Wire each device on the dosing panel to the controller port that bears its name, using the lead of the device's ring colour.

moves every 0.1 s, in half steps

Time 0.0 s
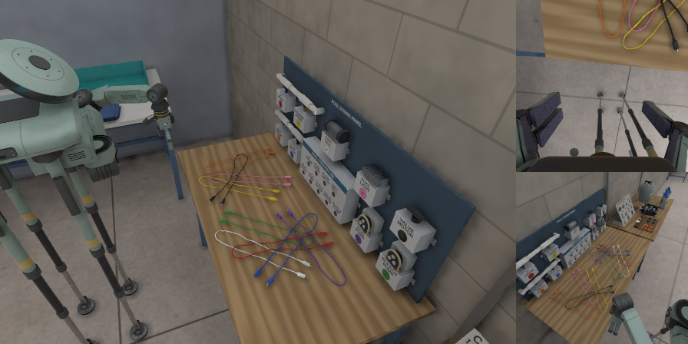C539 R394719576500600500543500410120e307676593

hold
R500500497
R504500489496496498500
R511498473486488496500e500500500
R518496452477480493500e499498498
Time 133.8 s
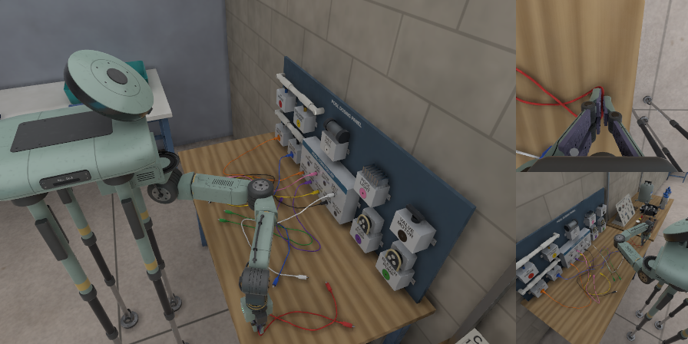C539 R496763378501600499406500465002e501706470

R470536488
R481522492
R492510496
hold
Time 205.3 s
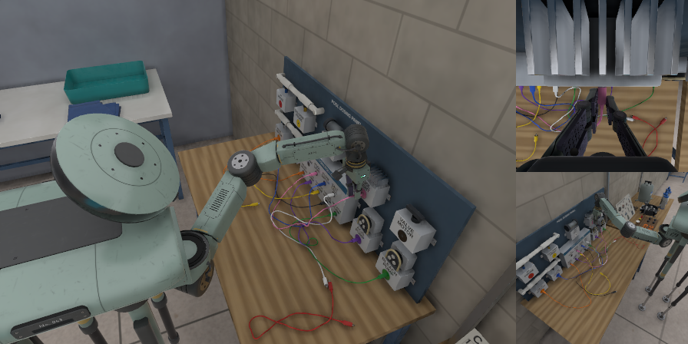C539 R585702468519598507534500406013e488671465

R519500508
R522500508
R518500506
hold
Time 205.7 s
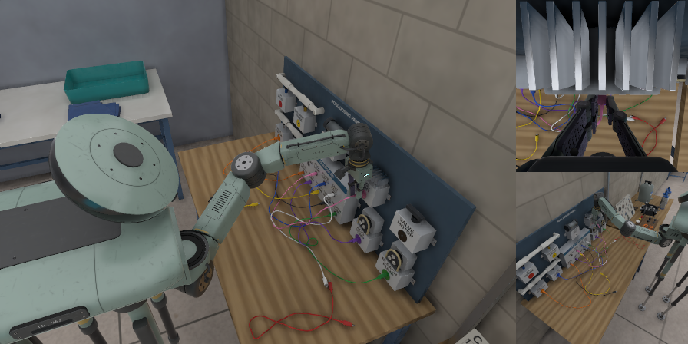C539 R587701468517598507534500406013e492671463

hold
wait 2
R505502503
R498502501e476494509
R497502500501500494500
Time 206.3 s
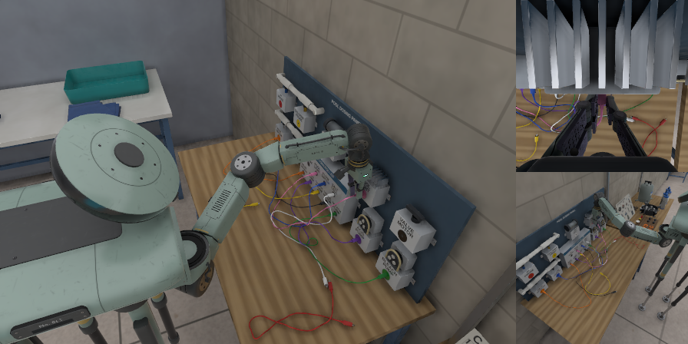C539 R587702468518598507534500406013e490671464

hold
hold
R500500500500500500517
hold
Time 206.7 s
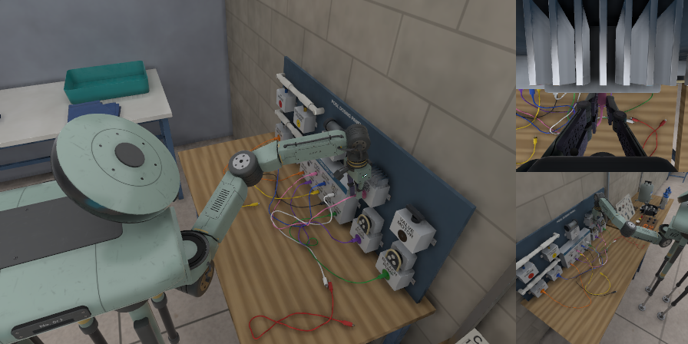C539 R586702468520598507535500406014e489671464

hold
hold
hold
hold
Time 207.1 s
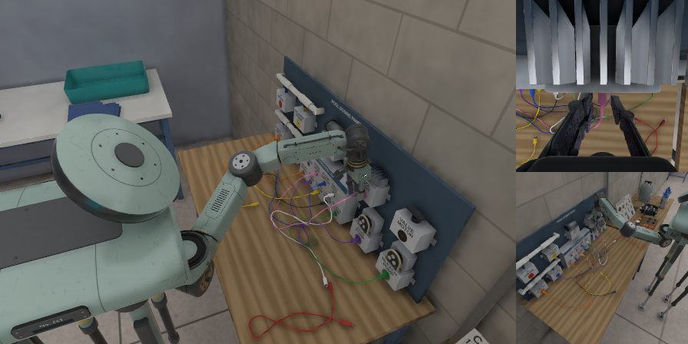C539 R586702468520598507535500406030e489671464

R496496498
R483482495
R465468495
R428456494
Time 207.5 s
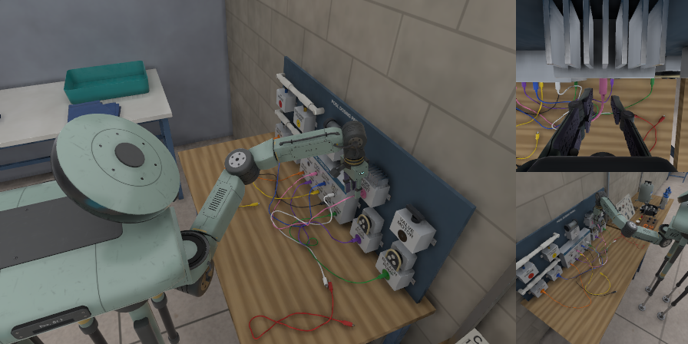C539 R581697467520598507535500406030e486669465

R395454497500502500500e405474525
R375472511500512500500e385488533
R371496522498526501500e378512537
R375518533498544504500e384538537
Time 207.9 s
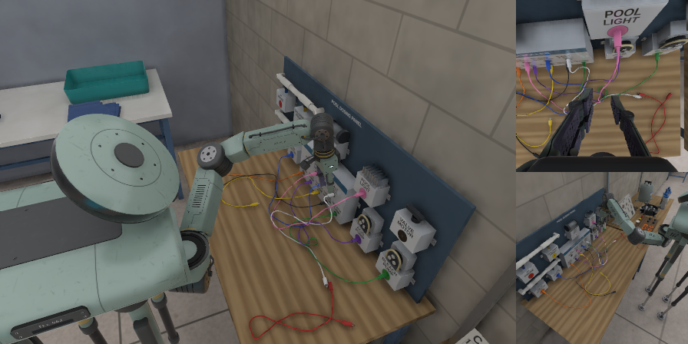C539 R556693470521598506523501403030e463667471

R375528542498558504500e388554533
R377536548498566504500e395566528
R379542551500568503500e393554514
R382546554500566503500e391532498
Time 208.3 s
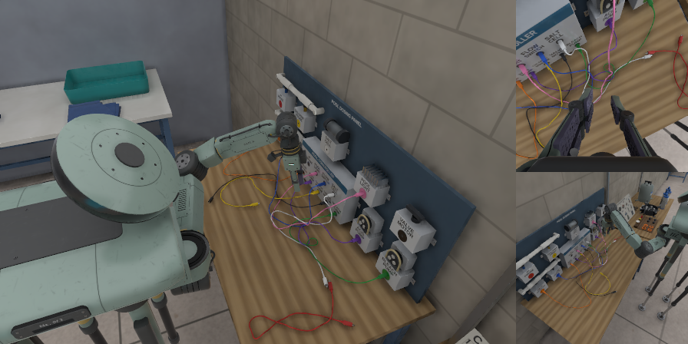C539 R531701479520598496477501403030e440679477

R385546554500564503500e395520487
R386548556500562503500e405512481
R388554559500562503500e414518479
R394554560500560503500e427512476
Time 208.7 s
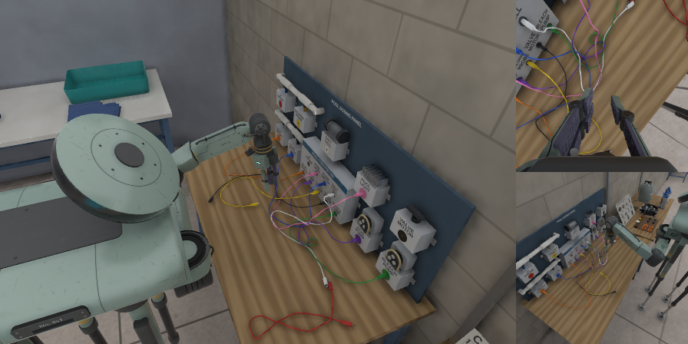C539 R508711491516598488437501422030e420683473

R392556561500560503500e433500471
R394556562501560502500e442498472
R396556563503560500500e451506478
R398558562503560500500e459510481
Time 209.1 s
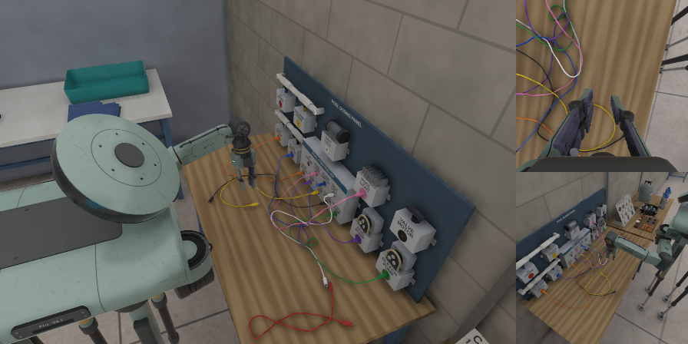C539 R485723504509598483411501455030e407684468

R398558562501560502500e469506484
R399560563503560503500e477504488
R401562565504562502500e480502488
R402562563503562500500e481518492
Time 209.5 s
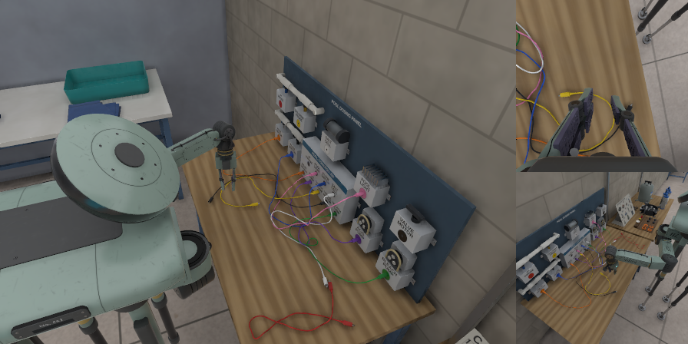C539 R464736517501598482400500497030e401686465

R399564563503562500500e483530498
R410564557501552502500e486536498
R425560550503542500500e490532500
R451548535503524500500e494526502
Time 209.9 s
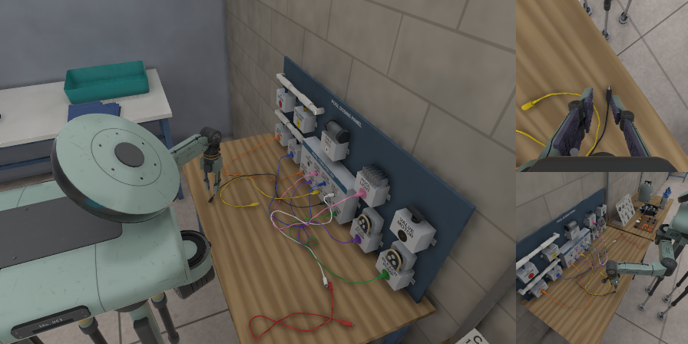C539 R446749529495598483405501531030e398692465

R474534519501510502500e497516500
R491516508501504502500
hold
hold
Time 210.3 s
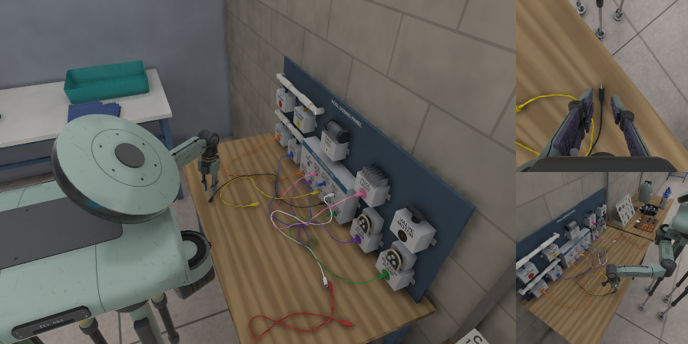C539 R444752530494598484406500534030e398695465

hold
R505514509
R508530517
R508544517
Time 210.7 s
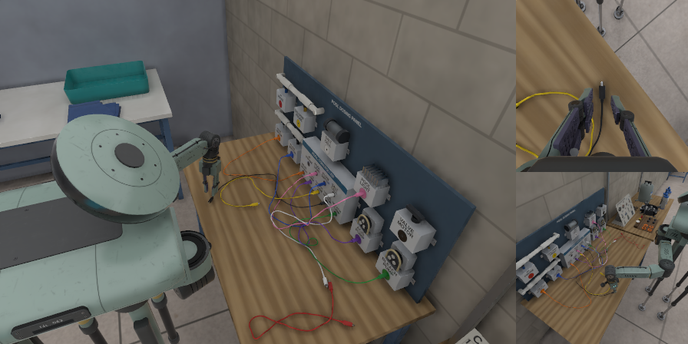C539 R445756532494598484406500533030e399696466

R506550511
R504546505e503518503
R501538502
R500524500
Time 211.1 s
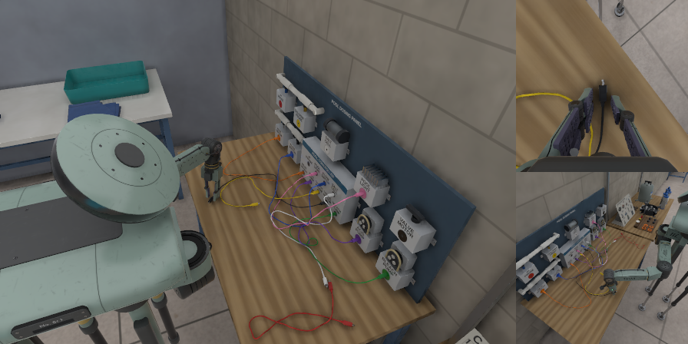C539 R446765533494598484406500533030e401701467

R500516500
hold
hold
R500502500500500500470
hold
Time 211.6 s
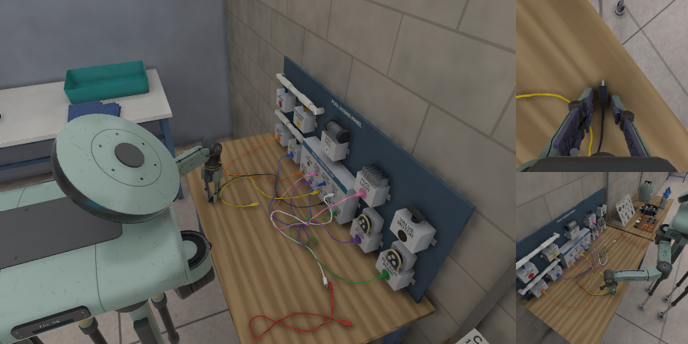C539 R446766533494599484406500533030e400702467

hold
hold
hold
hold
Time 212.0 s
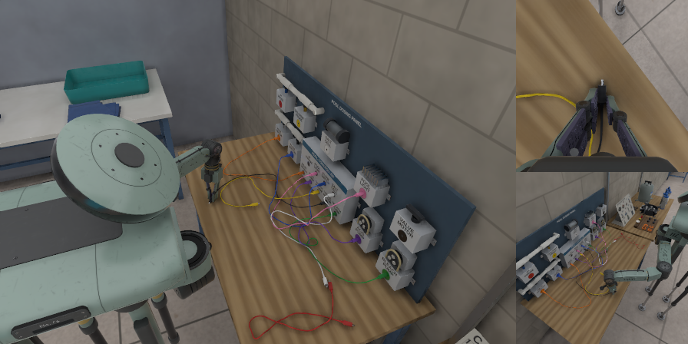C539 R446766533494599484406500534013e400702467

hold
hold
hold
hold
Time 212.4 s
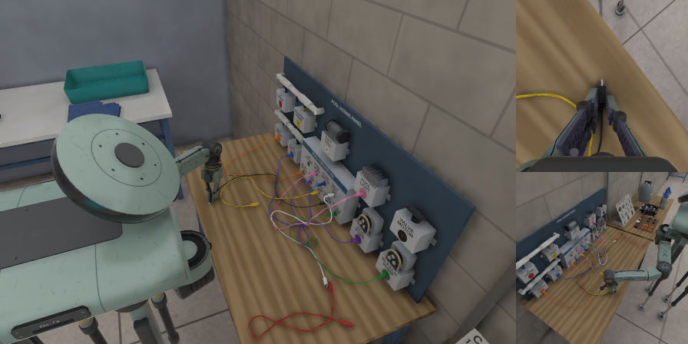C539 R446766533494599484406500533013e400702467

R500496500
R500480500
R503460495
R521434481500494500500
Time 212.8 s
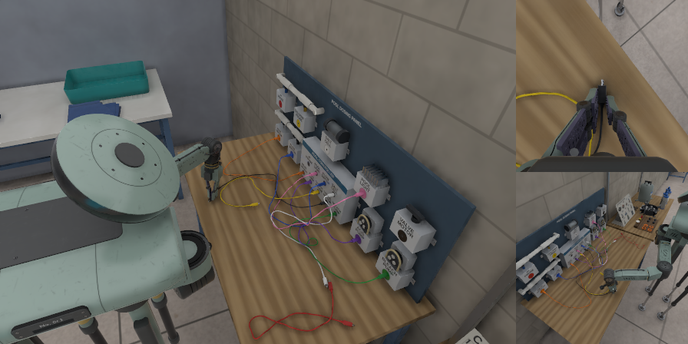C539 R446762533494599484406500533013e400700467

R541420462500486500500e497456493
R560424444499470498500e495456491
R571438432497454500500e494466489
R580446428497446500500e499470493
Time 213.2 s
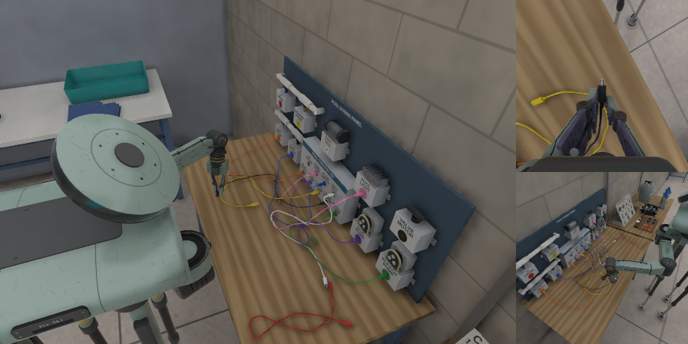C539 R458747522498599483401500513013e399692465

R583454425497446500500e499472493
R584458422497450500500e503470495
R587460420497450497500e507466497
R588462421497452497500e514464499
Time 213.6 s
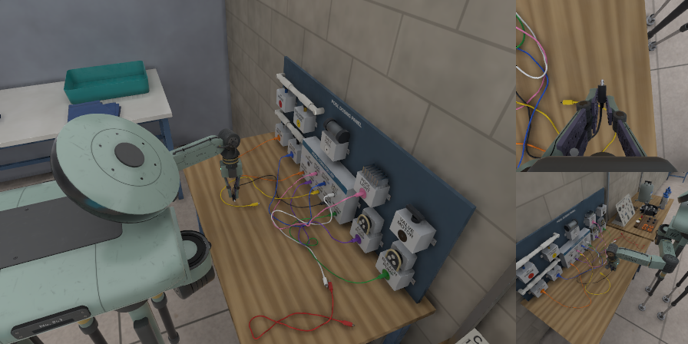C539 R475737506504598483403500476013e400685464

R588464424499454498500e518466501
R591466422499454498500e524462501
R587468423499456498500e527468504
R588466421497458497500e531486513
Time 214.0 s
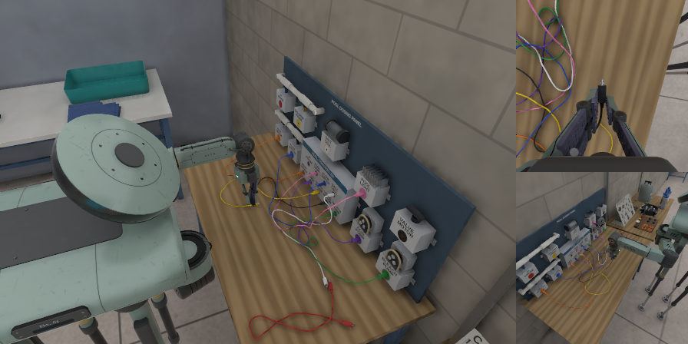C539 R493730490509598485416500446013e404677464

R589468423497458497500e538492518
R591470422499458498500e548498525
R591470422499458498500e559504529
R591468422499458498500e568502530
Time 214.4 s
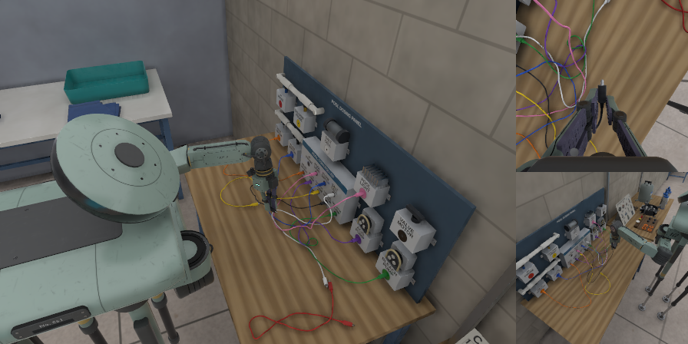C539 R512723474514598488435501424013e414676469

R591470424499458498500e578502530
R591470424499458498500e584494525
R589472426499458498500e593498523
R592470423499458498500e603500520
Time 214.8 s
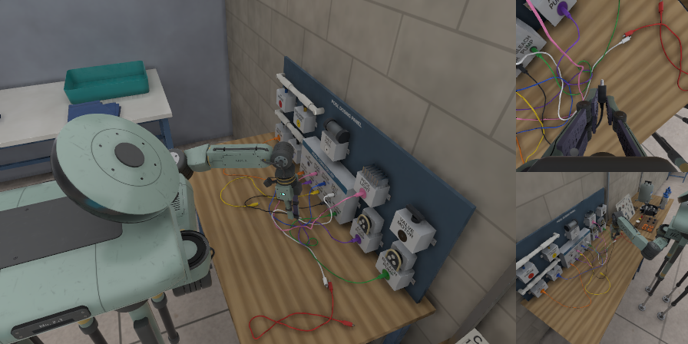C539 R531717458518598493461500408013e433675474

R590474427499460498500e608502513
R592474426499460498500e614492501
R593472425500458497500e620494493
R592472426500458497500e616484481
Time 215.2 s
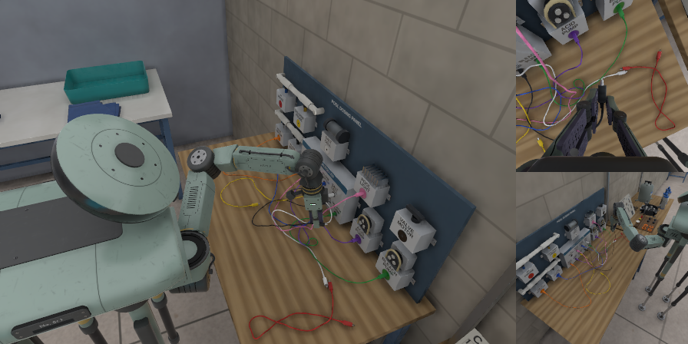C539 R550711442519598498489500401013e457674475

R592474429499458498500e620488473
R593474430499458498500e615482461
R597476429500458497500e620490452
R598476431500464497500e616492443
